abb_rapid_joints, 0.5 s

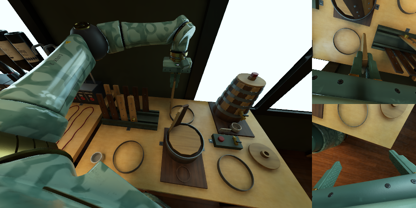R joints 115 79 -96 125 -122 119 132, 373 -358 289, 1 0 -100, 81 -59 1, 110. L joints 113 29 -100 79 -110 111 35, 551 167 305, -4 -2 -100, -38 92 0, 10. Torso joints 316. Base. Head 29 45. Camera 146 39 594, 62 34 -71, 49 -87 0
T_ROB_R: MoveAbsJ [115.1,79.4,-95.9,125.2,-122.2,119.4,131.7], vmax, fine, tool0;
T_ROB_R: g_MoveTo 110.0;
T_ROB_L: MoveAbsJ [113.1,29.1,-99.8,78.9,-110.3,110.9,35.3], vmax, fine, tool0;
T_ROB_L: g_MoveTo 10.0;
Set_torso [315.9];
Set_base [0.0,0.0,0.0];
Set_head [29.0,45.2];

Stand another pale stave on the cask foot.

T_ROB_L: MoveAbsJ [115.8,20.3,-100.9,79.4,-108.1,107.2,0.6], vmax, fine, tool0;
T_ROB_L: g_MoveTo 0.0;
Set_base [0.2,0.0,0.0];
